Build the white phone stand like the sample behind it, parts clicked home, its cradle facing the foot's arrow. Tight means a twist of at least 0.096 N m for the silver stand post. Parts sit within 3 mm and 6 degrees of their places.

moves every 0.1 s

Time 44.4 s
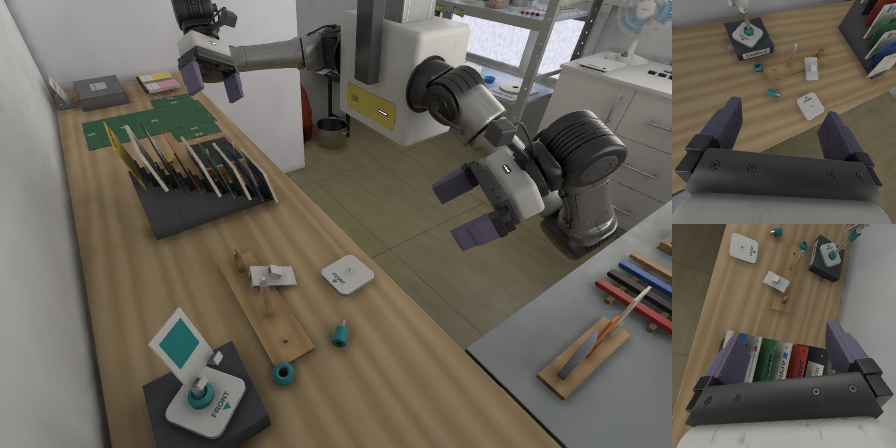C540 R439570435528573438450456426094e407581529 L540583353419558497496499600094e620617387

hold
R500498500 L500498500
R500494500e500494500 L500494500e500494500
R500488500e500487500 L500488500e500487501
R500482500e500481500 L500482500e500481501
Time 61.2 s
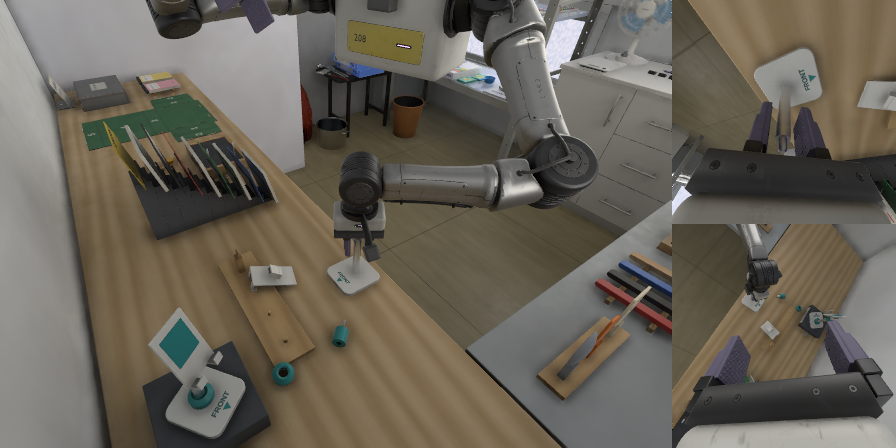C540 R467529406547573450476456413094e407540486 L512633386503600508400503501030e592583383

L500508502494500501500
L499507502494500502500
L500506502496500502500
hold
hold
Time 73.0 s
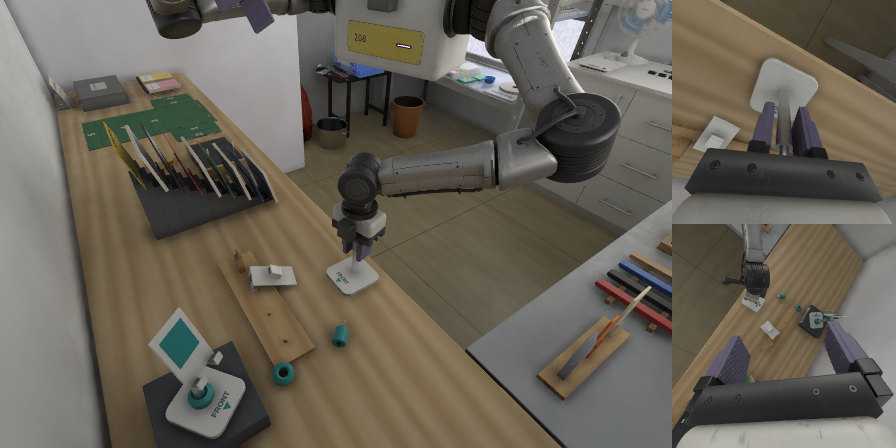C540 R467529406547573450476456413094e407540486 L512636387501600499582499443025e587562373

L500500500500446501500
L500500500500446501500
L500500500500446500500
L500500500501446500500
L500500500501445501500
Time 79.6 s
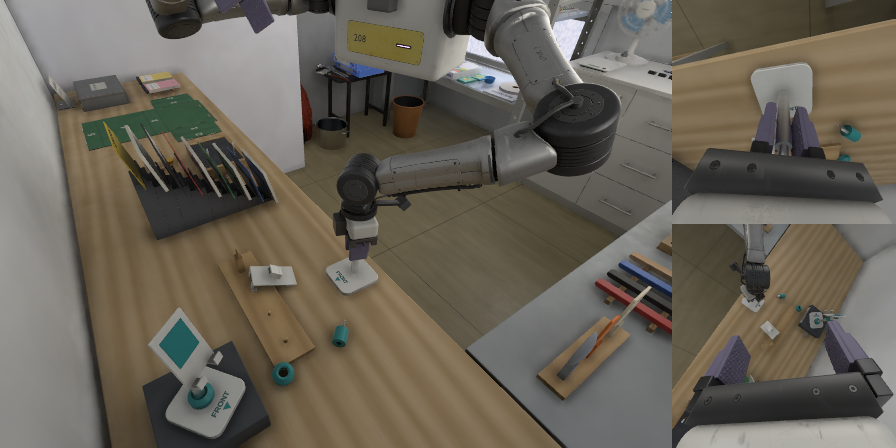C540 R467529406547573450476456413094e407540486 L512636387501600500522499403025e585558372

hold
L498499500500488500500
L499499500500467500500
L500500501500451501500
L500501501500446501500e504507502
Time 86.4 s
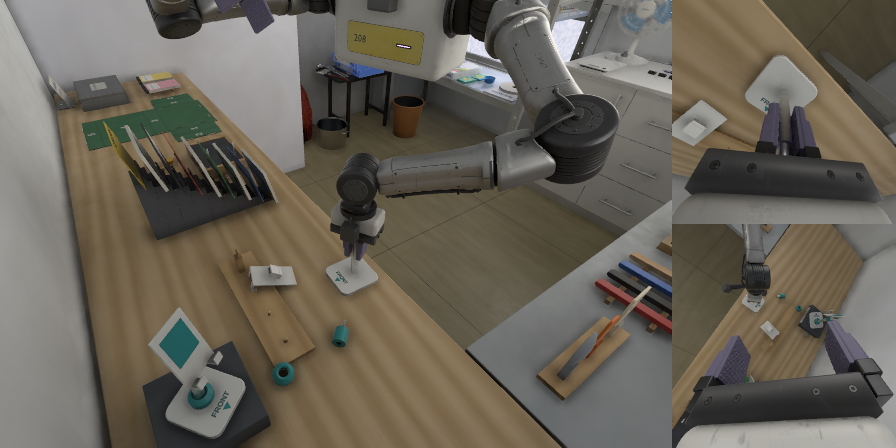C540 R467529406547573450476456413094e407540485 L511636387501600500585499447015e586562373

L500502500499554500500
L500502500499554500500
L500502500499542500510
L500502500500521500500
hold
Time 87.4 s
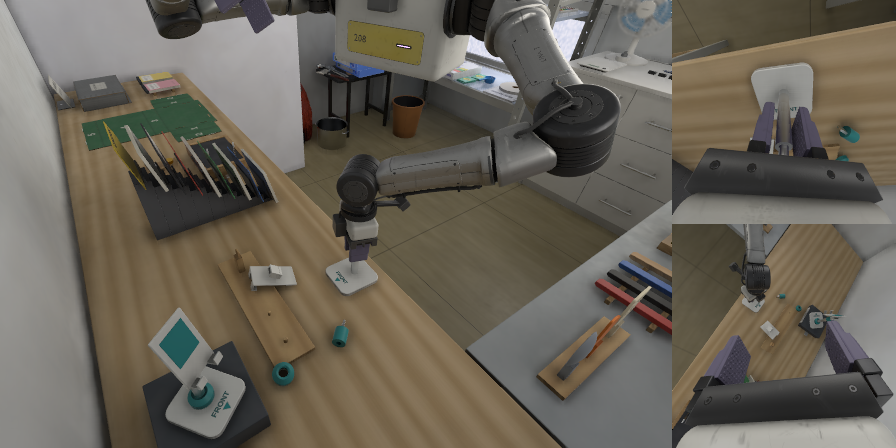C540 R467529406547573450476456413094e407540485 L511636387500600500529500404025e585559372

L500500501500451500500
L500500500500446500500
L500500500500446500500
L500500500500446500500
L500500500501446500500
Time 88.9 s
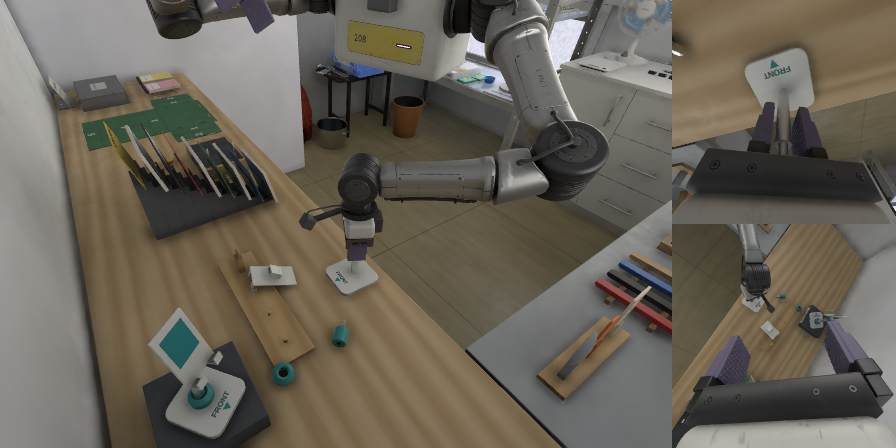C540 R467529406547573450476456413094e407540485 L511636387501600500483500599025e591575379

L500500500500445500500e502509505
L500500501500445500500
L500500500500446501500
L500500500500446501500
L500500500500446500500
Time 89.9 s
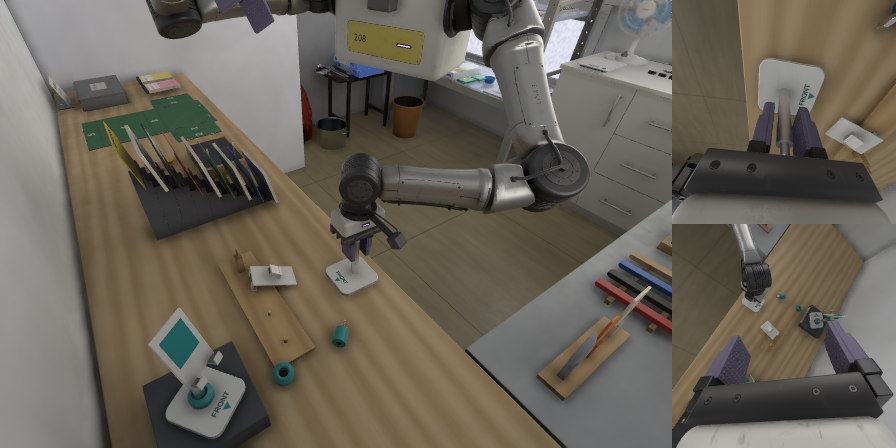C540 R467529406547573450476456413094e407540486 L511636387501600500420500440025e593588387

L500500501500445500500
L500500500500458500500
L500500499500480500500
hold
L500500500500500500500
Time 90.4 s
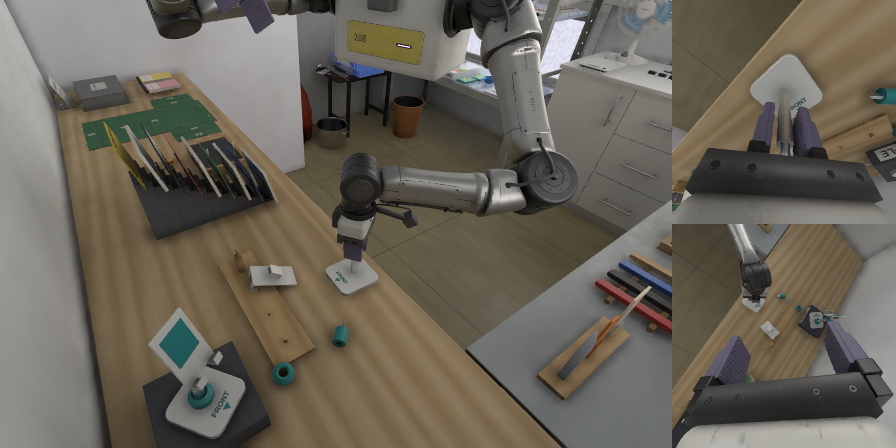C540 R467529406547573450476456413094e407540486 L511636387500600500467500405025e592593390

hold
L500500501500500500481
hold
hold
hold
hold
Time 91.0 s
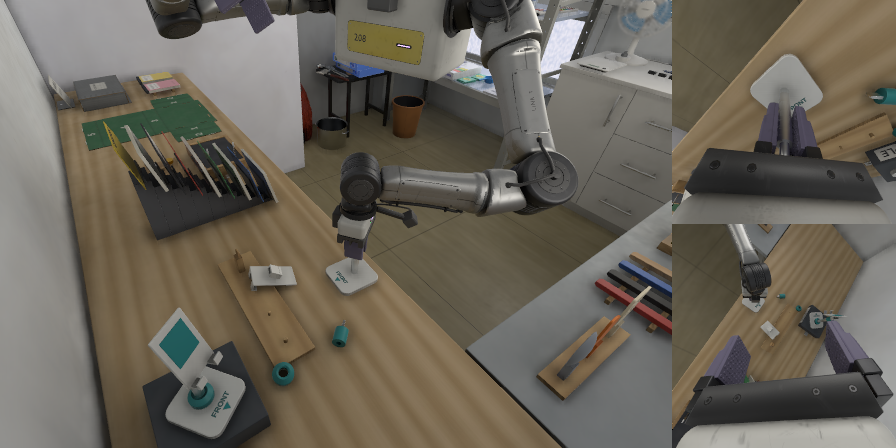C540 R467529406547573450476456413094e407540486 L511636387500600499468500405015e592593390

L500501500
L500503500
L500505500
L500507500
hold
hold
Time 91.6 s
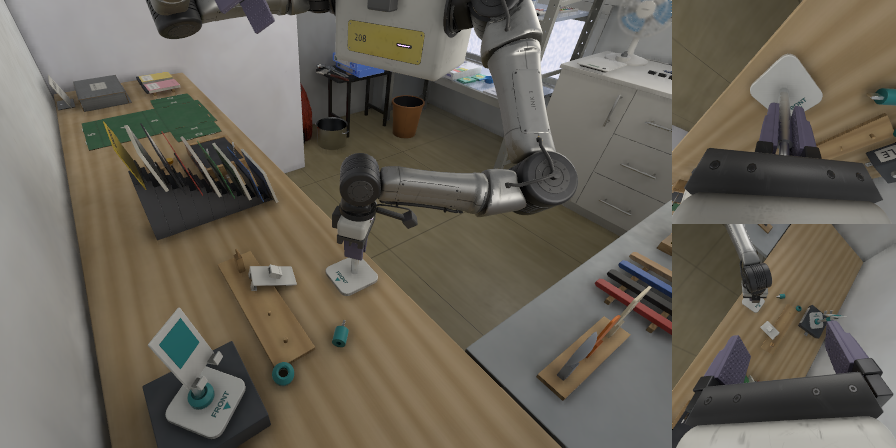C540 R467529406547573450476456413094e407540486 L511636387501600500467500405015e592593391

hold
L500506501499510500500
L500505501499529500500
L500505501499541500500
L500506500499545500500
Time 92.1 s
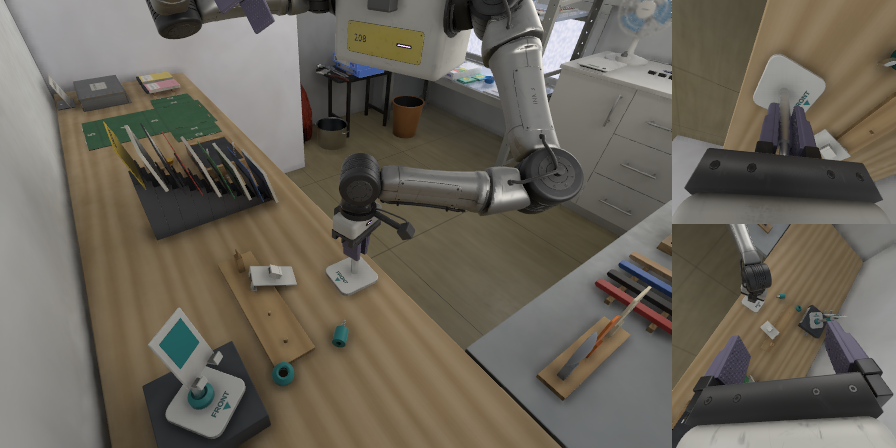C540 R467529406547573450476456413094e407540486 L511636387501600500436500423015e592591388

L500506500499546500500
L500506500499546500500
L500506500499546500500
L500506500499546500500
L500506500499546500500
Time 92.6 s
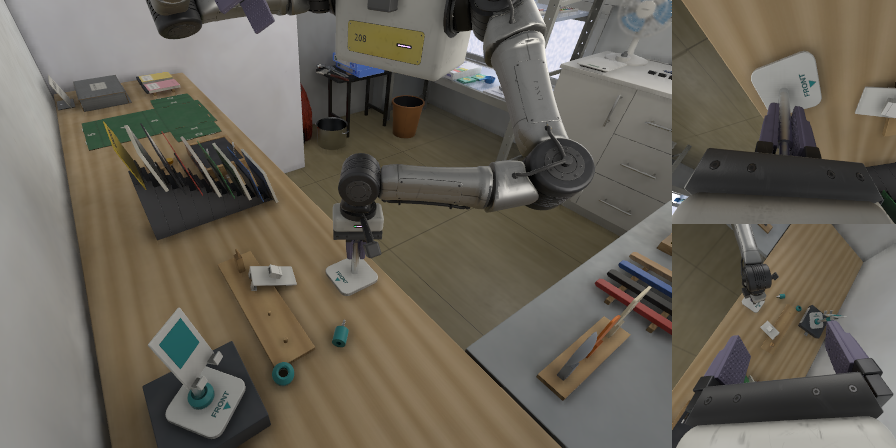C540 R467529406547573450476456413094e407540486 L511636387501600500400501506015e592584384

L500506500499546501500
L500506500499545501500
L499506501499546500500
L499506501499546500500
L499506501499546501500
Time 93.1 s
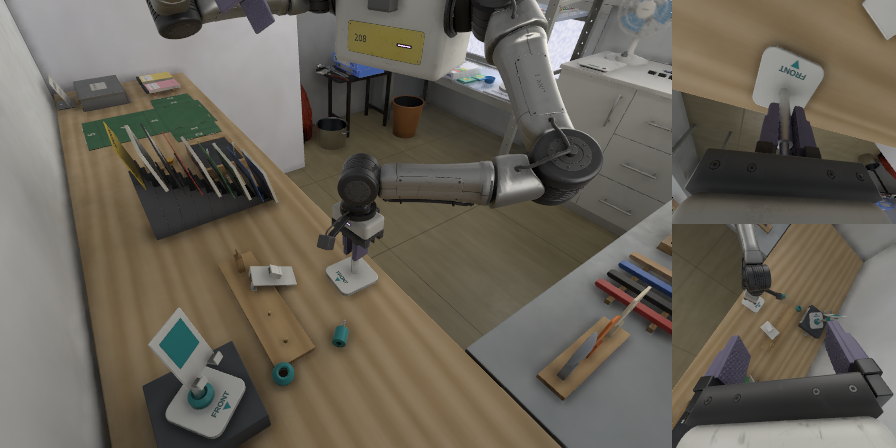C540 R467529406547573450476456413094e407540486 L511636387501600500438501579015e591579381

L499507501499546501500
L499506501499546501500
L499506501499546500500
L499506501499546500500
L499507501499546500500
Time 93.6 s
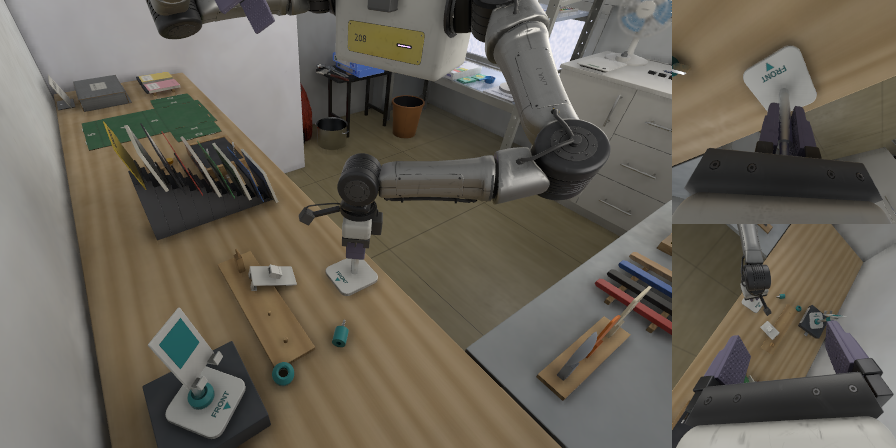C540 R467529406547573450476456413094e407540486 L511636387501600500519500598015e590574378

L499507501499546500500
L499506501499546500500
L499506501499546500500
L499506502499546500500
L499506502499546500500
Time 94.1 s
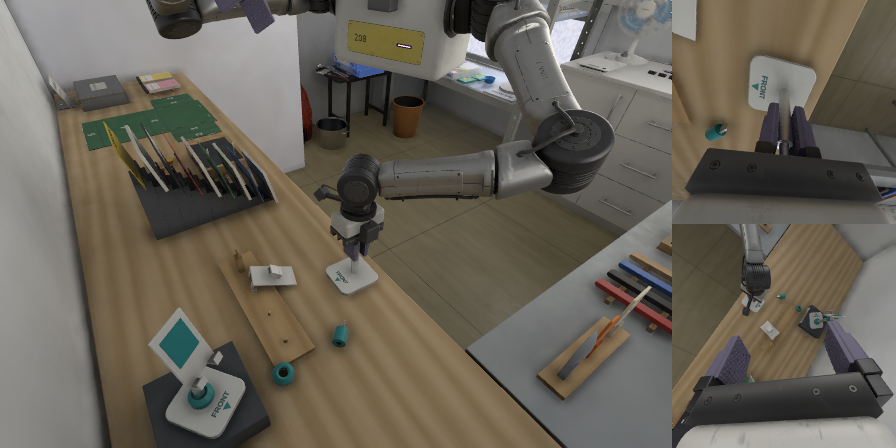C540 R467529406547573450476456413094e407540486 L511636387501600500586499551015e589569376

L499506501499537500500
L500506501499519501500
hold
hold
hold
L500500501500500500500
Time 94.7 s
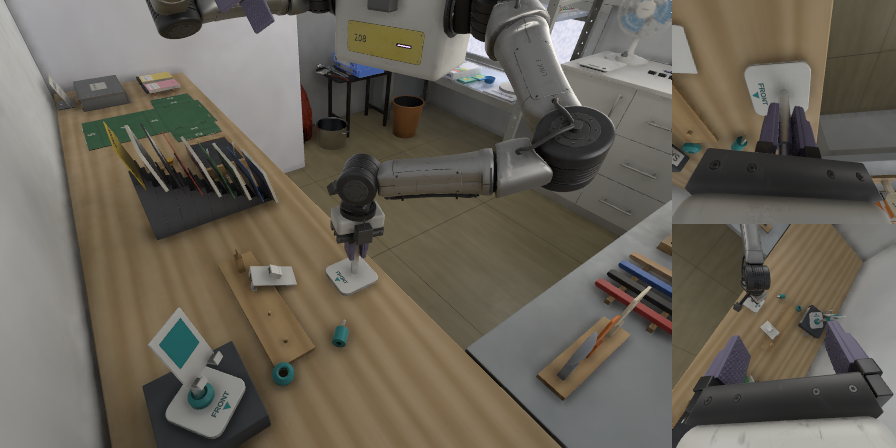C540 R467529406547573450476456413094e407540486 L511636387501600500596499529015e588567375

hold
hold
hold
L500500500500500500515
hold
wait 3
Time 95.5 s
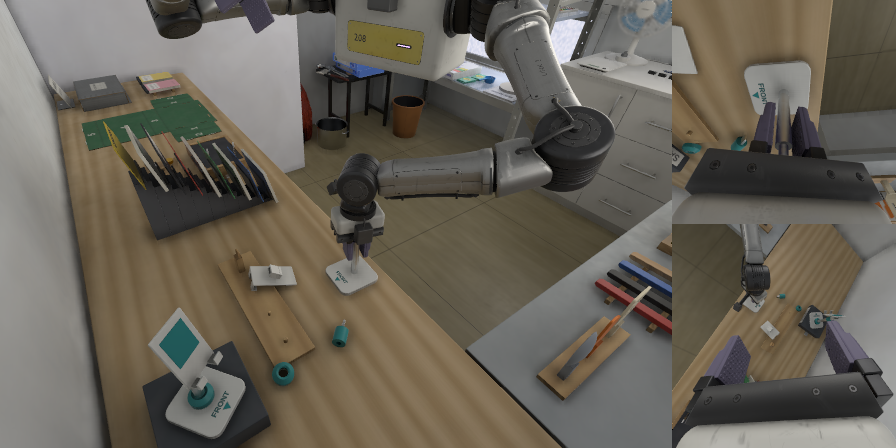C540 R467529406547573450476456413094e407540486 L511636387501600500596499529027e588567375

hold
hold
hold
L500492500500501500500
L500483500
L500474499
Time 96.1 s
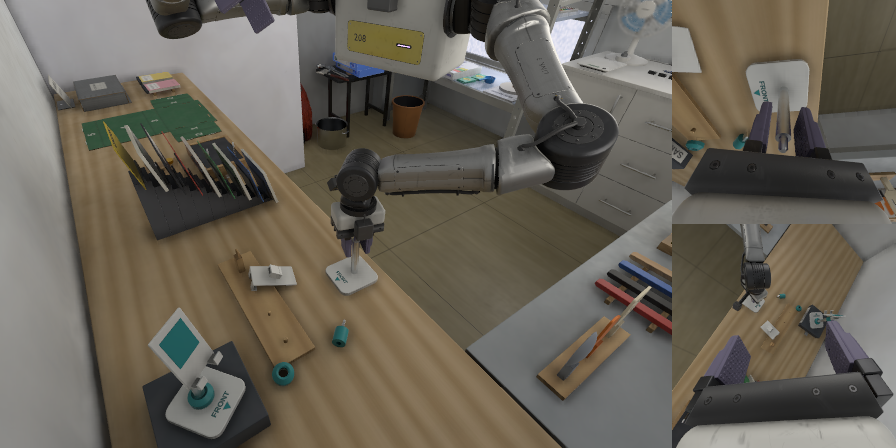C540 R467529406547573450476456413094e407540486 L511633387500600500596500528030e589566375

L500469499
L500466500
L499467500502499502500
L496472497508497506500
L492478495515496510500
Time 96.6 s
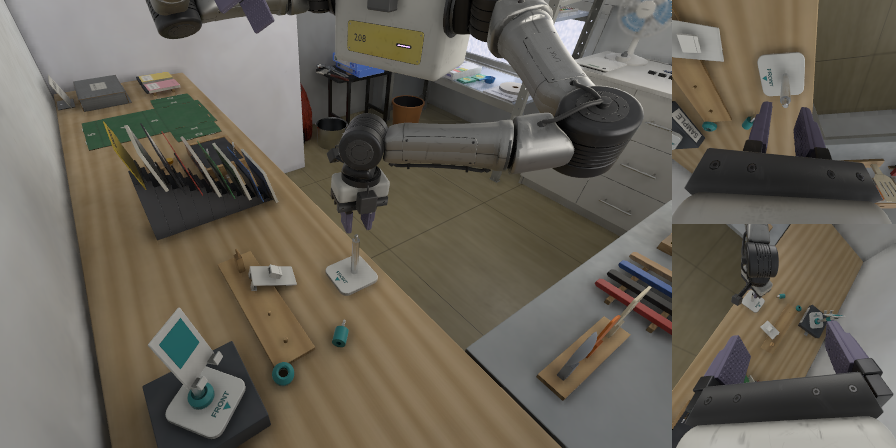C540 R467529406547573450476456413094e407540486 L510616387496600505595502530030e592559373

L490485493518494512500
L490490493518492513522
L490494492517491513500
L490496492517490514500
L489497491516489514500
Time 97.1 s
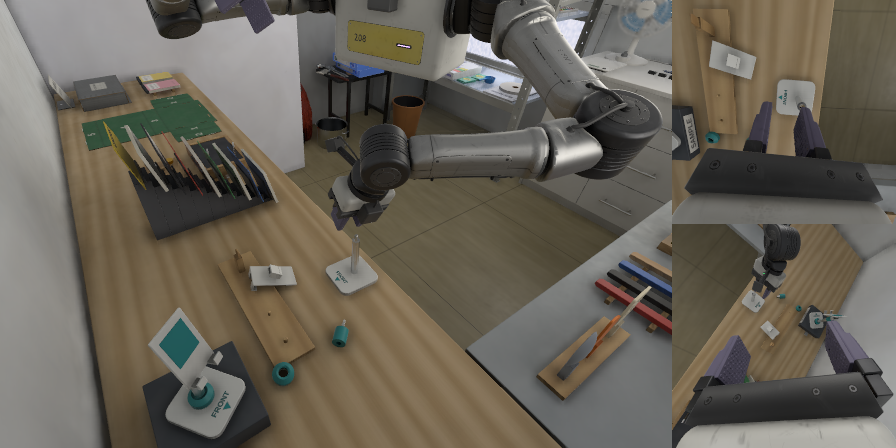C540 R467529406547573450476456413094e407540486 L505610383470589534588513546030e600561375

L489498490516488514500
L489498490515487514500
L490499490515485514500
L490499489514484513500
L490500488513483513500
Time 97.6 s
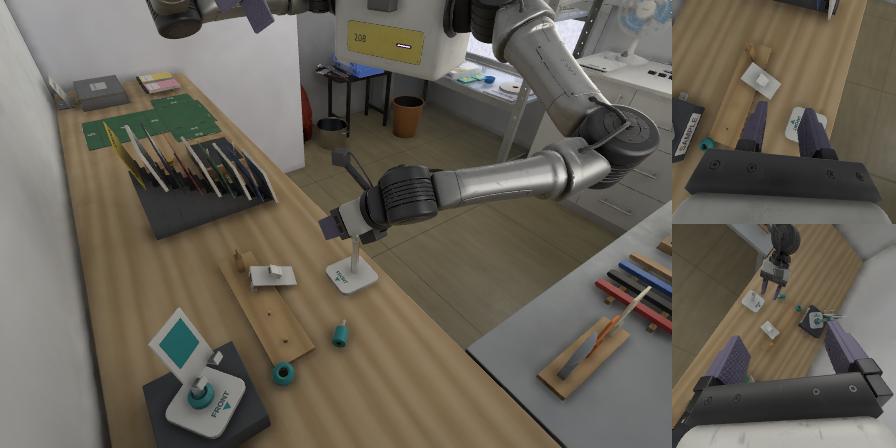C540 R467529406547573450476456413094e407540486 L500609378441568544571517569040e605569379

L489500488513482512500
L489501488513481512500e508513508
L490501487512480511500
L491502485511479510500
L491502485510478509500
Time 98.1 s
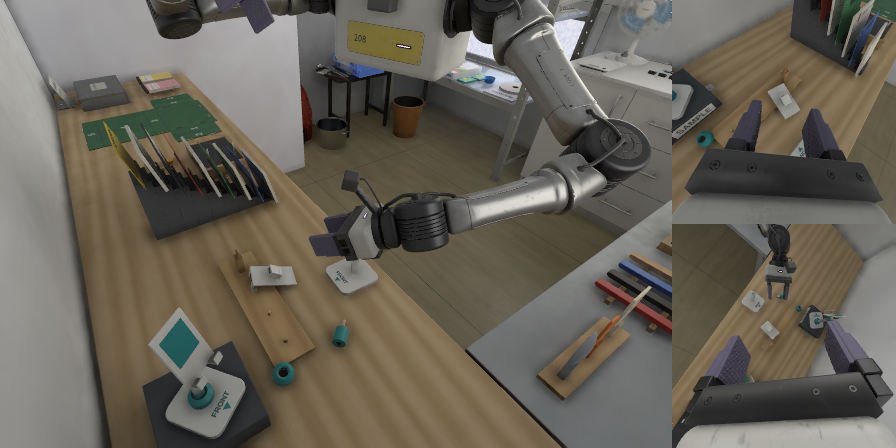C540 R467529406547573450476456413094e407540485 L493609370413541528534509594052e609576383

L490503486510478508500
L491503486510478508500
L491504485509477507500
L492505485509476505500
L491504484509476504500e488472482
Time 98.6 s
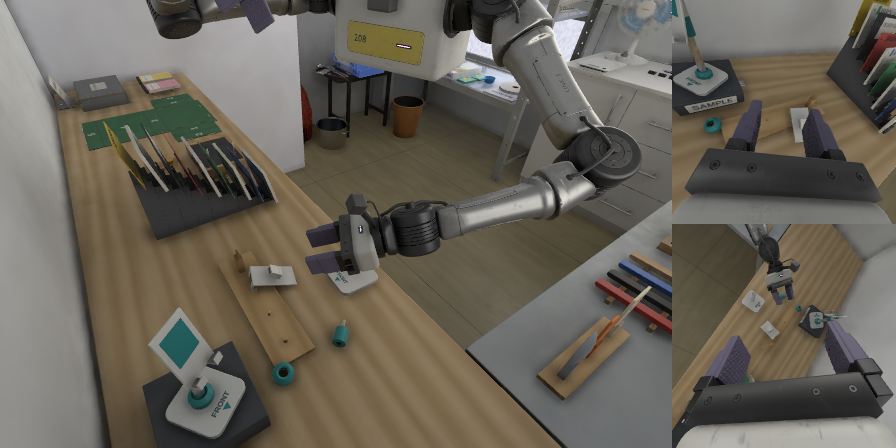C540 R467529406547573450476456413094e407540485 L488612362404527494492493599052e609578384

L493504483509476503500e482467479
L494507483508476501500e479474483
L495509483508476500500e478485488
L495509484508476499500
L495509484508476498500
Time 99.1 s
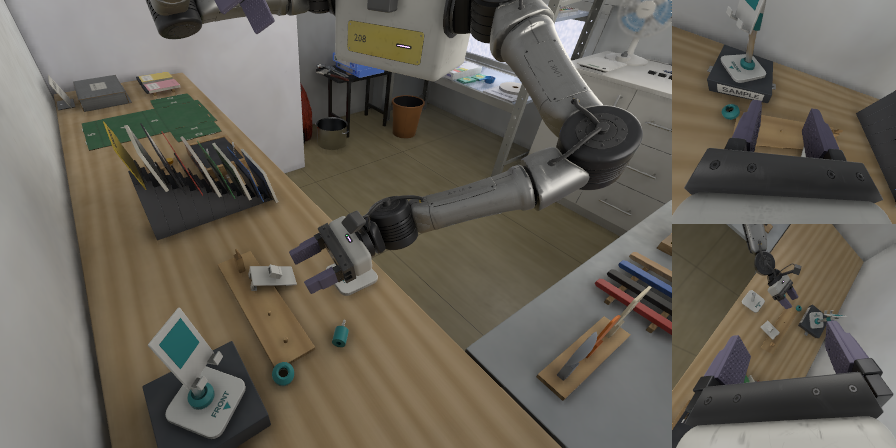C540 R467529406547573450476456413094e407540486 L485615353415528456450477583052e598568376

L495509485509477497500
L495511485509477495500
L496512486509477494500
L496512486509478494500
L496511486509479494500
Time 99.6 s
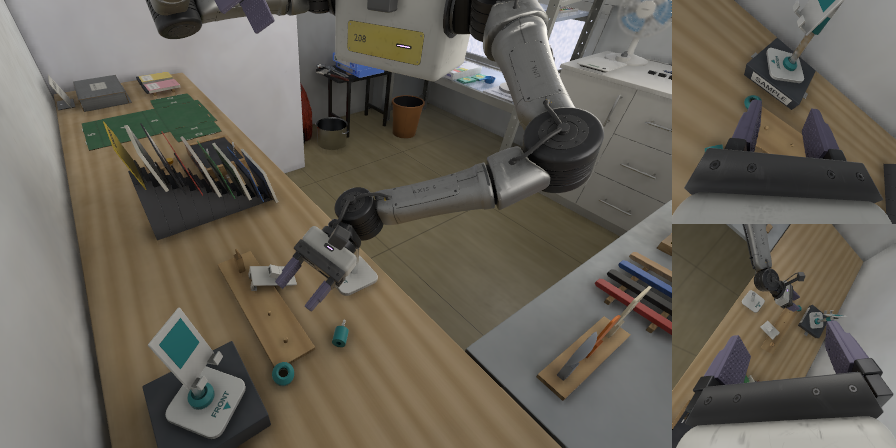C540 R467529406547573450476456413094e407540485 L483621344443544431418472550052e584568375

L496512486509479493500
L497514486510479492500e466499502
L496516486511480491500
L496517485511481491500
L496521485510483491500
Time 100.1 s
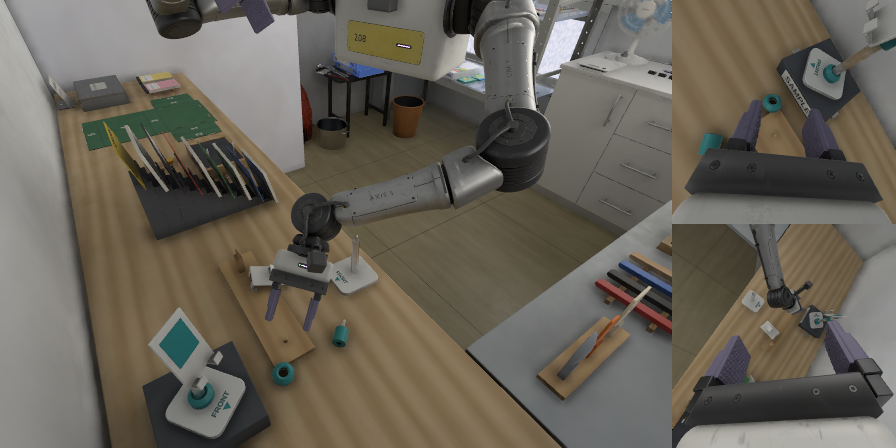C540 R467529406547573450476456413094e407540486 L481629336479564426403480510052e566569377

L497524485510485491500
L497522487507490494500
L498518490
L500510494500499499500
hold
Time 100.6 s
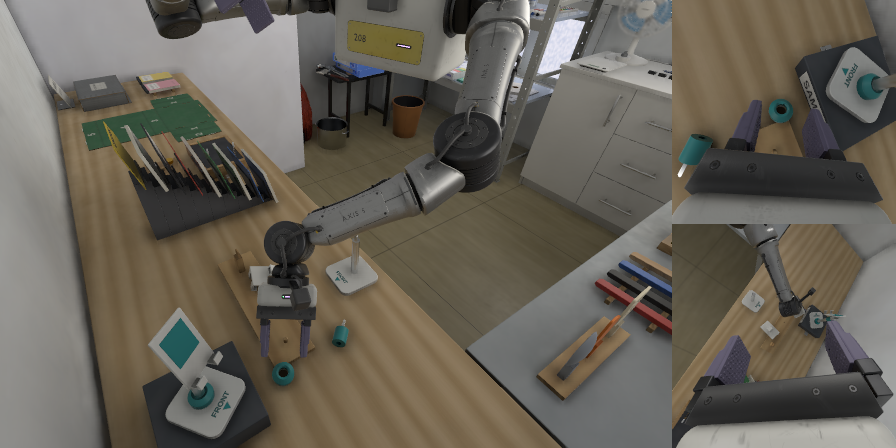C540 R467529406547573450476456413094e407540486 L480639330496572431401489493052e553573382

hold
hold
hold
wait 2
L499506495
L499512490
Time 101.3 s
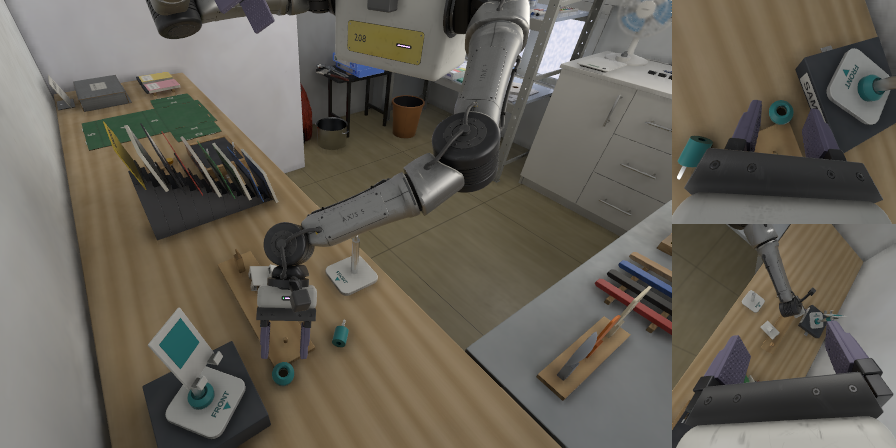C540 R467529406547573450476456413094e407540486 L480639330496572430401489493052e552573383

L499515490500499501500
L499513492
L499513493500500500500
L499511494
L499507497
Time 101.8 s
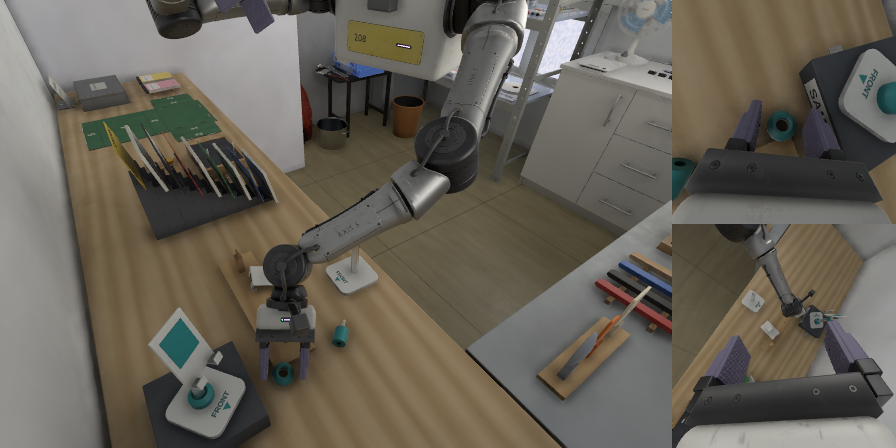C540 R467529406547573450476456413094e407540486 L479647325497572431401488493052e547577387

hold
hold
L500499500500500500472
hold
hold
hold
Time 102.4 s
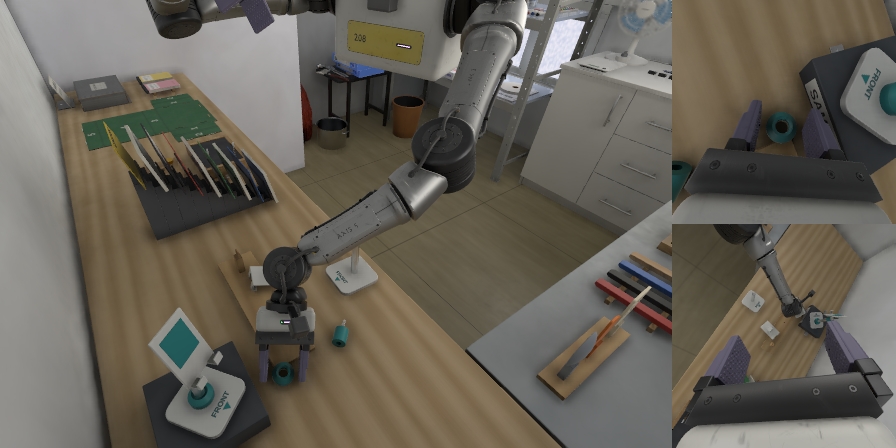C540 R467529406547573450476456413094e407540486 L479648324497572431401488493050e546577387

hold
hold
hold
hold
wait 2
L500489501
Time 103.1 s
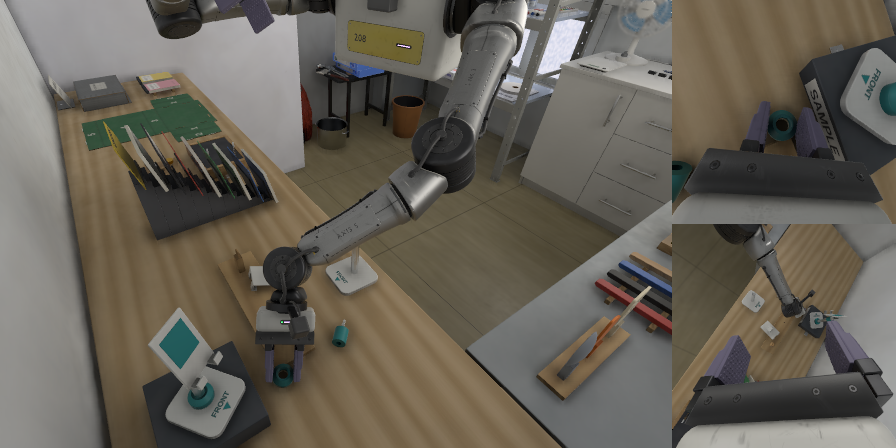C540 R467529406547573450476456413094e407540486 L479648324497572431401488493034e546577387

L501476502500501500500
L505465506499505500500
L509460515498510500500
L513460524497514500500e545476477
L516462530496517500500e546475480
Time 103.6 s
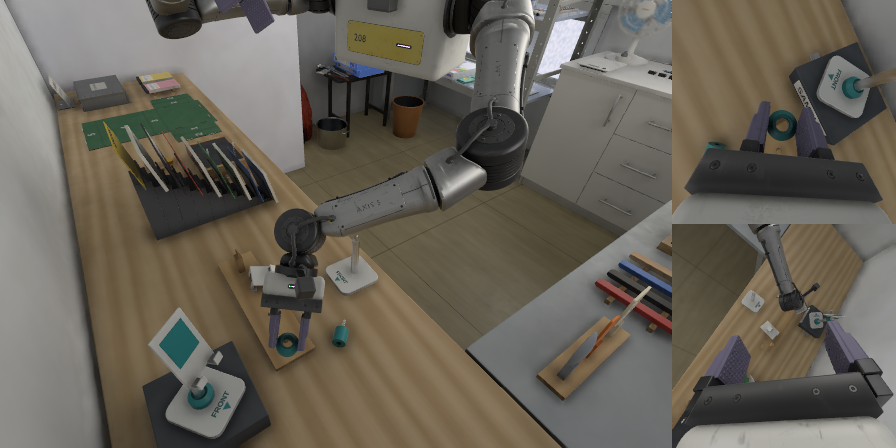C540 R467529406547573450476456413094e407540486 L482630331487570429401488506034e563568377

L517466533496519500500
L518469536496521500500
L519472538495522500500
L520474539495523500500
L520477541495524500500
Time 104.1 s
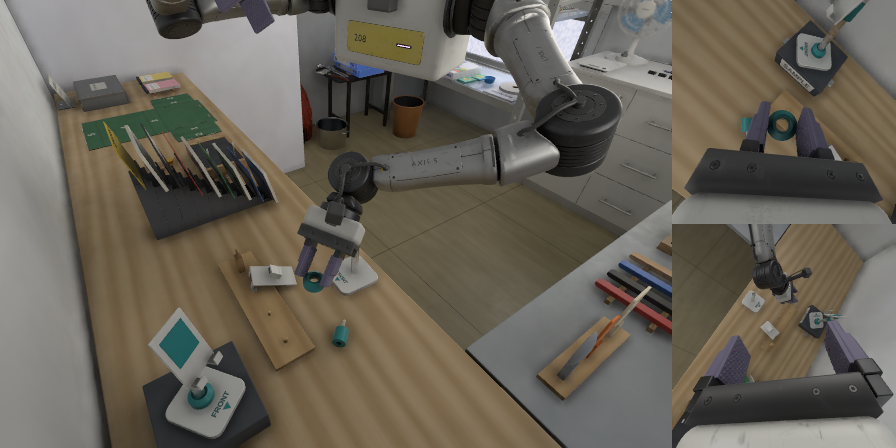C540 R467529406547573450476456413094e407540486 L492613351460564434411490544034e587557372

L521479543495525500500
L521482544495525501500
L522487545495525501500
L522494545495525500500
L521502544495525500500
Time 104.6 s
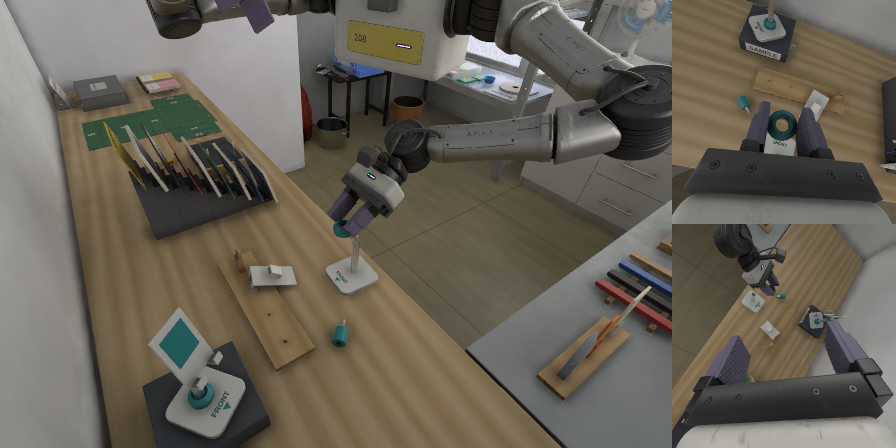C540 R467529406547573450476456413094e407540486 L504604375433558453440496580034e609552375

L516514534496520500500
L511524523497513500500
L505525512498507500500
L502520504
L500510500e497503500
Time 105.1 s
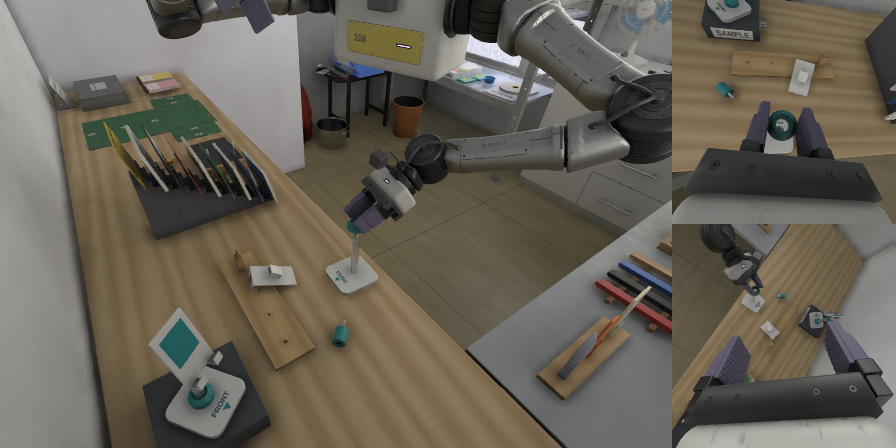C540 R467529406547573450476456413094e407540486 L509614386424556466459500591034e615557378

L500503499e497499499
hold
hold
hold
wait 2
L500501500501500500500
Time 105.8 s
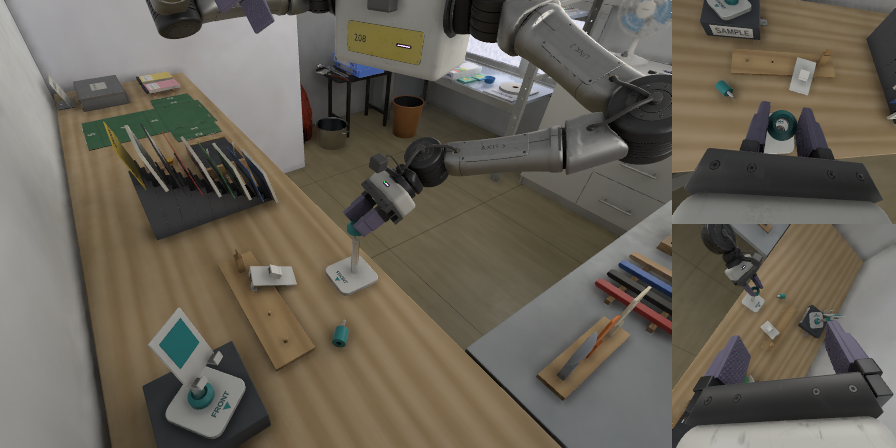C540 R467529406547573450476456413094e407540486 L509615386425556465459500591034e615557378

L500503501501500499500
L500505501501500498500
L500505501501500498500
L500505500501500498500
L500505500501500498500
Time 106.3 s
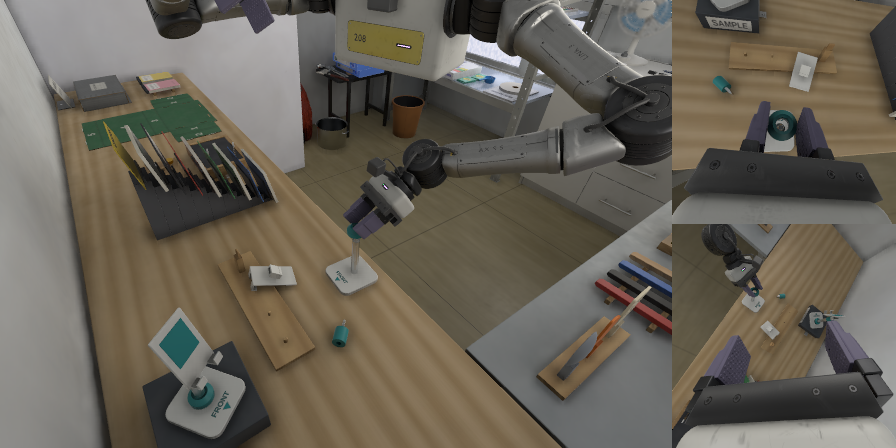C540 R467529406547573450476456413094e407540486 L509617386426558467459500591034e613557377

L500505500501500497500
L500506500502500495500
L499506500502500494500
L498505499502500494500
L499505500502500496500
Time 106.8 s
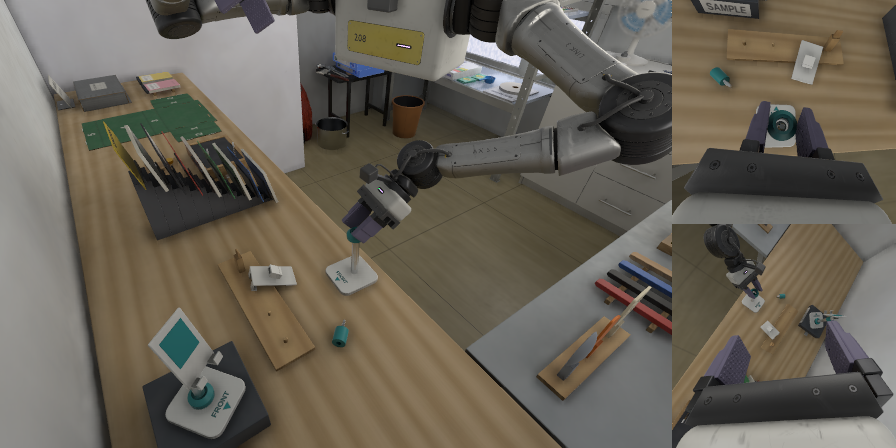C540 R467529406547573450476456413094e407540486 L509620386432566469459500591034e610555376

L500505500
L500505500
L500505500
L500503500
L501502501
